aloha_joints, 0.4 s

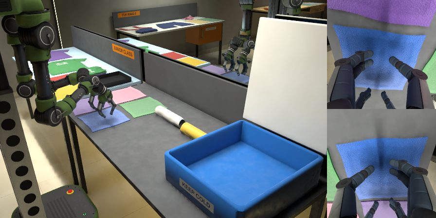R joints -29 -11 116 -20 -70 -150, 419 -73 864, 0 -1 -100, -100 0 0, 33, tips 0 -25 144, 12 26 146, -12 25 146. L joints -30 -10 115 -20 -71 -149, 423 63 865, 0 0 -100, 100 1 0, 34, tips 0 26 144, 12 -26 145, -12 -26 146. Torso joints 668. Base. Camera -220 -1617 1644, 51 75 -42, 81 -58 -4
[-0.528, -0.167, 2.008, -0.355, -1.239, -2.598, 0.27, 0.000, 0.026, 0.144, 0.012, -0.026, 0.145, -0.012, -0.026, 0.146, -0.508, -0.191, 2.028, -0.342, -1.225, -2.625, 0.26, 0.000, -0.025, 0.144, 0.012, 0.026, 0.146, -0.012, 0.025, 0.146, 0.668, 0.000, 0.000, 0.000]

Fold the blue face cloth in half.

[-0.530, -0.176, 1.903, -0.373, -1.131, -2.552, 0.31, 0.000, 0.029, 0.146, 0.012, -0.028, 0.146, -0.012, -0.028, 0.147, -0.505, -0.203, 1.928, -0.357, -1.116, -2.586, 0.31, 0.000, -0.029, 0.145, 0.012, 0.028, 0.147, -0.012, 0.027, 0.147, 0.668, 0.000, 0.000, 0.000]
